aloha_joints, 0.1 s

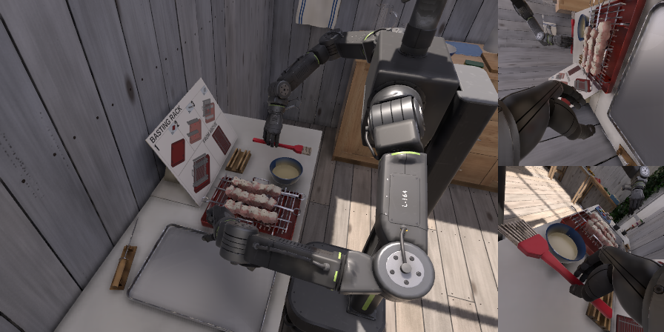R joints 63 52 -95 107 96 -43 -53, 393 -118 86, 0 0 -100, -9 100 0, 13, tips 13 24 105, 18 50 105, 4 50 104, -10 49 102, -23 46 92. L joints -29 64 22 104 113 -51 -120, 442 406 188, 70 0 -71, 0 100 0, 38, tips 13 -14 105, 20 -65 105, 6 -65 105, -8 -34 55, -18 -33 50. Torso joints 861. Base. Camera 207 840 858, 21 -70 -68, -95 -30 1
[-0.500, 1.125, 0.386, 1.812, 1.967, -0.897, -2.101, 0.47, 0.013, -0.014, 0.105, 0.020, -0.065, 0.105, 0.006, -0.065, 0.105, -0.008, -0.034, 0.055, -0.018, -0.033, 0.050, 1.100, 0.914, -1.664, 1.876, 1.669, -0.746, -0.920, 0.16, 0.013, 0.024, 0.105, 0.018, 0.050, 0.105, 0.004, 0.050, 0.104, -0.010, 0.049, 0.102, -0.023, 0.046, 0.092, 0.861, 0.000, 0.000, 0.000]

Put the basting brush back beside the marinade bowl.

[-0.500, 1.126, 0.385, 1.812, 1.966, -0.897, -2.100, 0.47, 0.013, -0.015, 0.105, 0.020, -0.065, 0.105, 0.006, -0.065, 0.105, -0.008, -0.034, 0.055, -0.018, -0.033, 0.049, 1.057, 0.919, -1.693, 1.838, 1.686, -0.710, -0.985, 0.00, 0.013, 0.040, 0.099, 0.018, 0.042, 0.102, 0.004, 0.044, 0.102, -0.011, 0.047, 0.101, -0.023, 0.046, 0.092, 0.861, 0.000, 0.000, 0.000]
